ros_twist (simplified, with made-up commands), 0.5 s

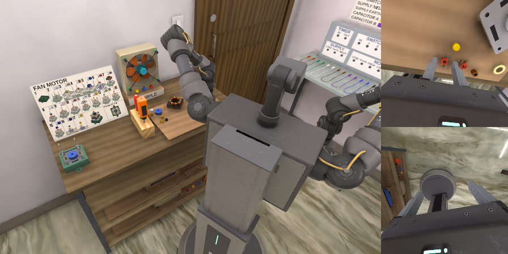R 342 -180 914, 0 0 -100, 0 -100 0, 110. L 365 424 861, 0 0 -100, 93 -37 0, 36. Base. Camera -587 -133 1762, 61 42 -67, 58 -81 2

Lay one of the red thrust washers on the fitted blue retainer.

right_twist: {linear: {x: 0.000, y: 0.000, z: 0.000}, angular: {x: 0.00, y: 0.00, z: 0.00}}
right_gripper: {position: 0.110}
left_twist: {linear: {x: 0.001, y: 0.000, z: -0.013}, angular: {x: 0.00, y: 0.00, z: 0.00}}
left_gripper: {position: 0.010}
cmd_vel: {linear: {x: 0.000, y: 0.000}, angular: {z: 0.000}}
